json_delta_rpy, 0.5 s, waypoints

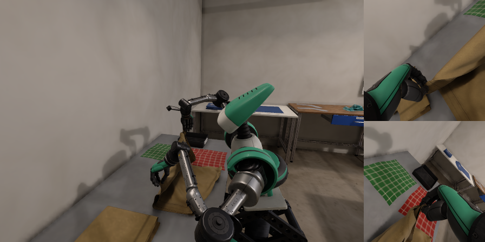R 434 -238 275, 0 1 -100, 9 -100 -1, 0, tips 14 48 121, 22 56 125, 4 56 125, -12 51 122, -27 53 109. L 466 182 160, 0 0 -100, -99 14 0, 0, tips 15 -44 122, 19 -59 125, 3 -57 125, -13 -52 122, -28 -54 109. Base. Camera 214 884 681, 20 -94 -29, -98 -20 -1

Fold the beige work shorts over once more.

{"right": {"position": {"x": 3.9, "y": 0.8, "z": 0.0}, "rotation": {"roll": 0.0, "pitch": 0.1, "yaw": 0.1}, "thumb": {"thumb_x": 4.6, "thumb_y": 21.9, "thumb_z": -12.2}, "index": {"index_x": -1.8, "index_y": -16.5, "index_z": -7.2}, "middle": {"middle_x": 0.9, "middle_y": -8.0, "middle_z": -3.5}, "ring": {"ring_x": 0.0, "ring_y": 0.9, "ring_z": 0.0}, "little": {"little_x": 0.1, "little_y": 0.0, "little_z": 0.0}}, "left": {"position": {"x": 2.4, "y": -1.6, "z": 0.0}, "thumb": {"thumb_x": 3.5, "thumb_y": -24.2, "thumb_z": -12.5}, "index": {"index_x": 0.5, "index_y": 17.9, "index_z": -7.2}, "middle": {"middle_x": 0.9, "middle_y": 9.4, "middle_z": -4.1}, "ring": {"ring_x": 0.0, "ring_y": 0.1, "ring_z": 0.0}, "little": {"little_x": 0.1, "little_y": 0.0, "little_z": 0.0}}, "base": {"forward": -1.7, "left": 0.0, "turn_left": 0.0}}
